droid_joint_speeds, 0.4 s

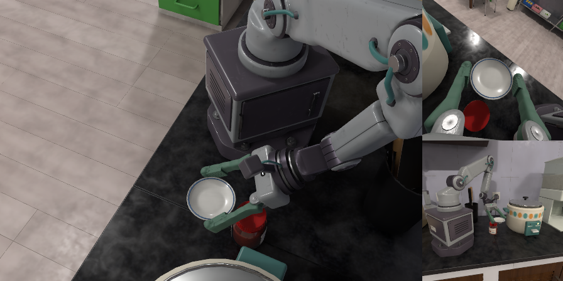R joints 4 56 144 -91 53 23, 198 -186 981, -24 -78 -57, -96 28 2, 79. Camera 508 -306 1609, -54 20 -82, 34 94 0

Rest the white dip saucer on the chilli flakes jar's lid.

[-0.06, -0.01, -0.02, 0.10, -0.03, -0.04, 0.40]
